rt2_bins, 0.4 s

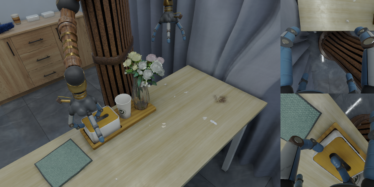R -84 -566 101, -3 -3 -100, 62 78 -4, 36, tips 0 -28 163, 139 0 163, 0 28 163, -138 0 164. L 223 189 223, 6 -29 -96, 10 -95 29, 195, tips 0 110 179, 110 0 179, 0 -110 179, -110 0 179. Base. Camera 351 -1127 806, -21 75 -63, 97 22 -6

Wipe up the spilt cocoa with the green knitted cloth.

0 128 128 161 128 128 128 208 128 128 128 129 128 127 128 128 128 126 128 126 128 128 128 128 128 128 0 128 128 128 128 128 128 128 128 128 128 128 128 128 128 128
